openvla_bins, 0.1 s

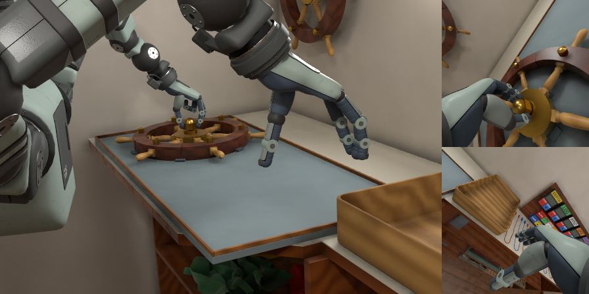R 97 6 686, 7 96 28, 98 -12 18, 81, tips 13 -10 103, 18 89 104, 3 90 105, -11 90 102. L -77 -61 1611, 6 96 27, -97 12 -21, 26, tips 13 -17 104, 20 -56 106, 5 -56 105, -9 -36 47. Base. Camera 438, -7 -96 -27

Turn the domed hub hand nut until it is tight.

128 128 128 128 128 128 255 128 128 128 128 128 128 128 128 128 128 128 128 129 128 128 131 166 139 35 128 126 127 128 128 128 128 128 128 128 128 128 128 128 128
